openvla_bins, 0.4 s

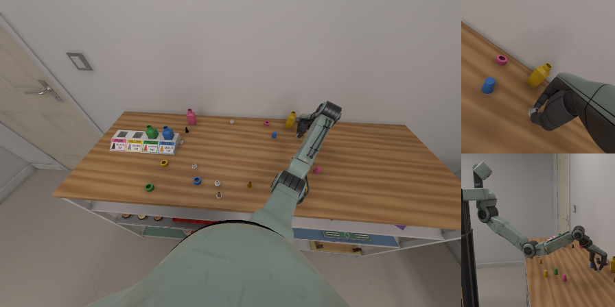R 384 -111 859, 0 64 77, 16 -76 63, 0, tips 19 43 148, 21 71 150, 8 53 81, -13 49 72. Base. Head 5 50. Camera 638, 0 -64 -77

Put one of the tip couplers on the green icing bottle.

71 116 113 129 122 121 0 128 128 128 128 127 128 128 128 126 128 128 127 128 128 128 128 128
